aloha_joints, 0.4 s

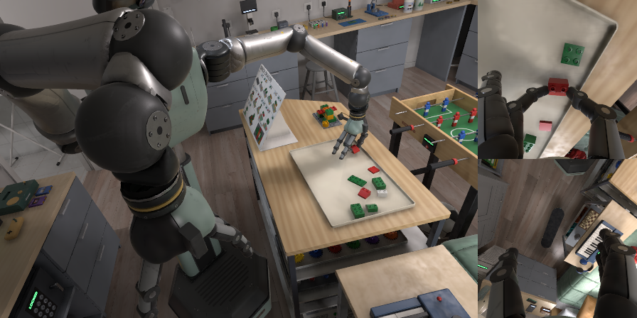R joints 136 12 -146 58 -84 59 26, 632 -262 1284, 0 0 -100, 0 100 0, 126, tips 0 -75 145, 23 74 147, 0 74 147, -23 74 147. L joints 76 83 -106 78 -60 5 -20, 383 639 840, 0 -1 -100, 29 96 -1, 25, tips 0 23 144, 23 -90 139, 0 -20 145, -23 -91 138. Torso joints 803. Base. Camera 870 -324 1631, -65 47 -60, 68 71 -17
[1.324, 1.441, -1.855, 1.355, -1.044, 0.085, -0.352, 0.20, 0.000, 0.023, 0.144, 0.023, -0.090, 0.139, 0.000, -0.020, 0.145, -0.023, -0.091, 0.138, 2.368, 0.207, -2.543, 1.009, -1.473, 1.026, 0.449, 1.00, 0.000, -0.075, 0.145, 0.023, 0.074, 0.147, 0.000, 0.074, 0.147, -0.023, 0.074, 0.147, 0.803, 0.000, 0.000, 0.000]

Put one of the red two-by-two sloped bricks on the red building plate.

[1.347, 1.632, -1.796, 1.441, -1.125, 0.078, -0.189, 0.08, 0.000, 0.001, 0.135, 0.023, -0.081, 0.144, 0.000, 0.012, 0.130, -0.023, -0.085, 0.142, 2.369, 0.208, -2.542, 1.011, -1.473, 1.025, 0.450, 1.00, 0.000, -0.075, 0.145, 0.023, 0.074, 0.147, 0.000, 0.074, 0.147, -0.023, 0.074, 0.147, 0.803, 0.000, 0.000, 0.000]
